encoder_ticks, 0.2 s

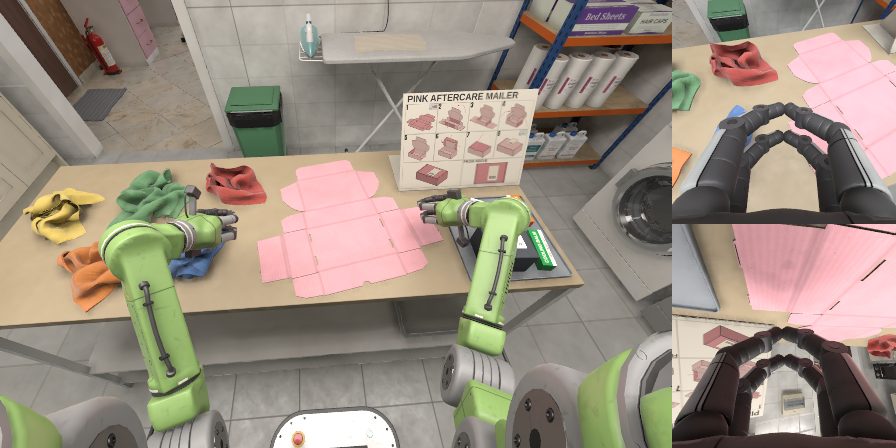R joints 24 -5 41 81 62 -94 -102, 626 -288 914, 71 28 -65, -37 93 1, 0, tips 18 -8 146, 18 5 146, -18 6 146, -18 -7 146. L joints 17 -31 62 99 56 -102 98, 542 230 991, 74 -20 -64, -26 -97 0, 0, tips 18 7 146, 18 -6 146, -18 -7 146, -18 6 146. Torso joints 671. Base. Head -3 52. Camera 108 -4 1511, 62 -4 -78, -6 -100 0
2320,1986,2513,2969,2757,973,887,0,18,-8,146,18,5,146,-18,6,146,-18,-7,146,2237,1693,2749,3178,2682,883,3164,0,18,7,146,18,-6,146,-18,-7,146,-18,6,146,671,0,0,2048,2012,2635

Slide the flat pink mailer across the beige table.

2312,2000,2460,2941,2728,1053,822,0,18,-5,145,18,2,144,-18,3,144,-18,-3,144,2125,1664,2673,3212,2497,1034,3209,0,18,4,144,18,-2,145,-18,-3,144,-18,2,145,671,0,0,2048,2011,2635
